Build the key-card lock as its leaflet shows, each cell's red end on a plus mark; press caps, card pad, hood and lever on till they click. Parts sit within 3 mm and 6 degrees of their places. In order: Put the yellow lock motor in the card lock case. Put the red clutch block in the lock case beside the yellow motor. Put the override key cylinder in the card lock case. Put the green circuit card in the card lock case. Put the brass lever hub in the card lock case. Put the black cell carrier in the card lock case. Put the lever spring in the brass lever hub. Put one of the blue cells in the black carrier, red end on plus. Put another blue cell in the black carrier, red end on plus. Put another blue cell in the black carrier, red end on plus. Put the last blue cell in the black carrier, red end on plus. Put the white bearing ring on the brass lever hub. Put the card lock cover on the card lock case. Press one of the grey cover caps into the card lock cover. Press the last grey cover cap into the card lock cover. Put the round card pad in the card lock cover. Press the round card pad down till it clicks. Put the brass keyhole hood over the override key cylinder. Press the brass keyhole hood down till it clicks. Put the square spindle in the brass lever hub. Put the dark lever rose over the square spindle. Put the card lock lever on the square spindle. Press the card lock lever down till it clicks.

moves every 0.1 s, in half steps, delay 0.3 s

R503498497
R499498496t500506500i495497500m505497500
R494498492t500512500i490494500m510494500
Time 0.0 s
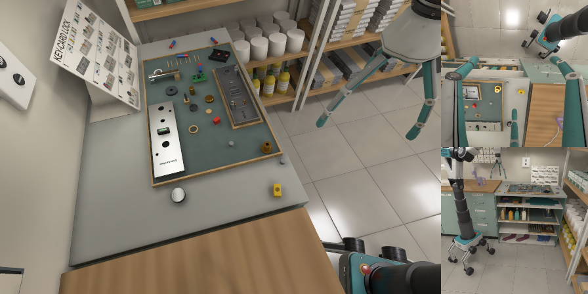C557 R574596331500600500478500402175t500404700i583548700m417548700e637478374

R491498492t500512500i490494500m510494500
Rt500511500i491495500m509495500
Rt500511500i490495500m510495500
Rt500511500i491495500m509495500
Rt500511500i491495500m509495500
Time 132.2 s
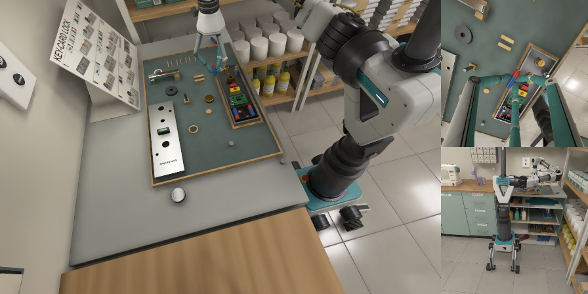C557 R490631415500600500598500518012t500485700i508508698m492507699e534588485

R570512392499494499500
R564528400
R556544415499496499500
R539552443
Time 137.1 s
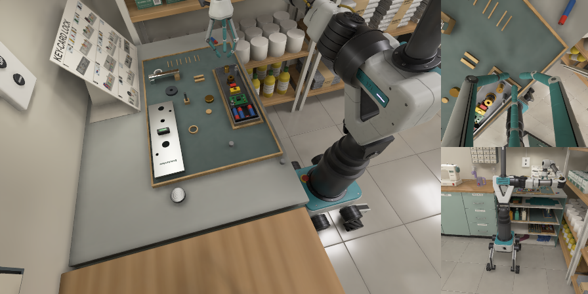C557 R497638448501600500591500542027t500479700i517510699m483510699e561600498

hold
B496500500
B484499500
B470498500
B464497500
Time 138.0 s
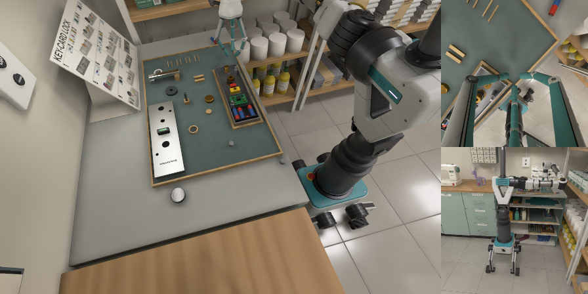C557 R507638452500600500591500542027t500479700i517510699m483510699e572600502

hold
hold
hold
hold
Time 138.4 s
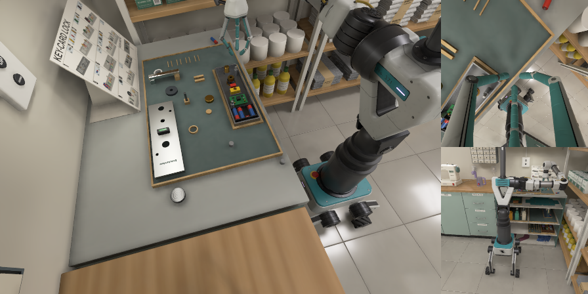C557 R510639453500600500591500542027t500479700i517510699m483510699e575600503

hold
R499486507
R489474520500498500500
R476470544500496500500
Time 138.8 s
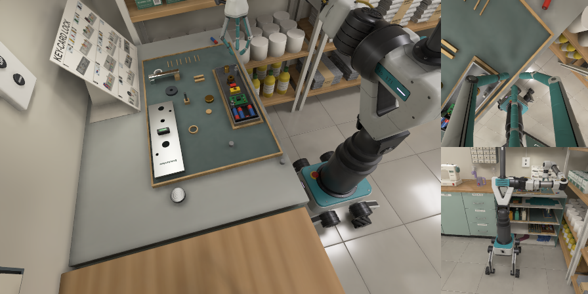C557 R510639453500600500591500542027t500479700i517510699m483510699e575600503

R462474567500494500500
R453480585500492500500
R447486594501492501500
R444494597501492501500
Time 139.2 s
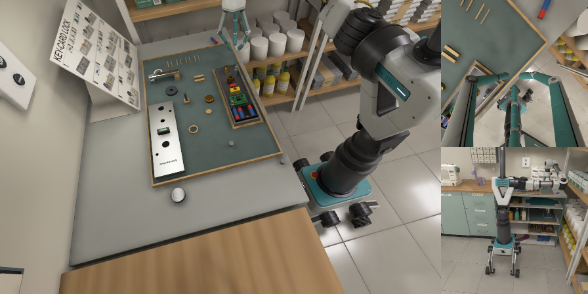C557 R507635458500600500590500544027t500479700i517510699m483510699e574600503

R446500598501492501500
R447510597501490501500
R448518592503490503500
R455536580503492503500
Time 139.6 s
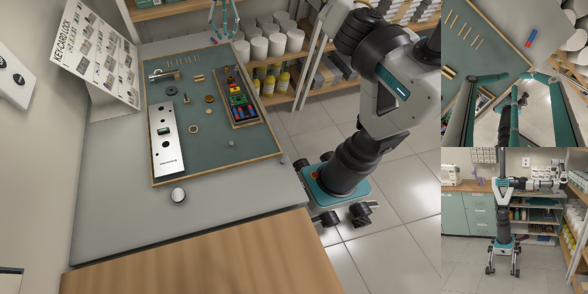C557 R497634475501600499588500548027t500479700i517510699m483510699e573599502

R464548565
R478552543501496501500
R489544523
R499526507
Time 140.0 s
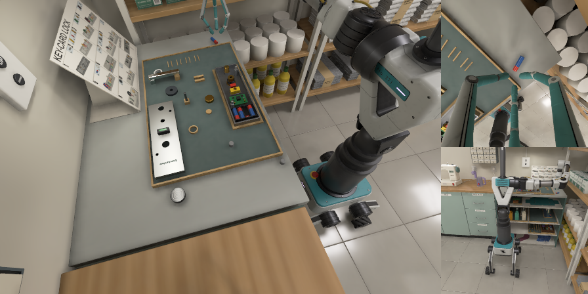C557 R488638491501600499585500553027t500479700i517510699m483510699e570598502

hold
R503500497
hold
hold
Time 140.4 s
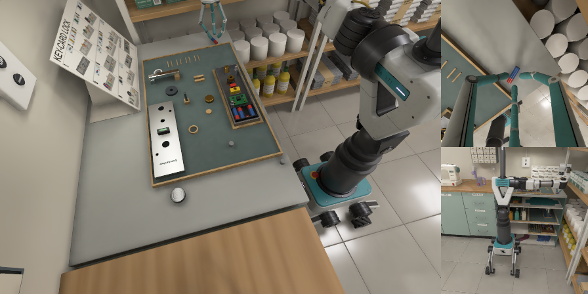C557 R485646496501600499584500554027t500479700i517510699m483510699e571599502

R501510499
R501522499501500501500
R501528499
R503522497
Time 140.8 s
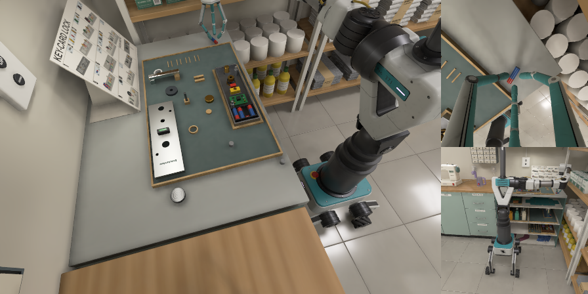C557 R485646496500600500584500554027t500479700i517510699m483510699e571599502

R503512497
hold
hold
Rt500504499i498499500m502499500
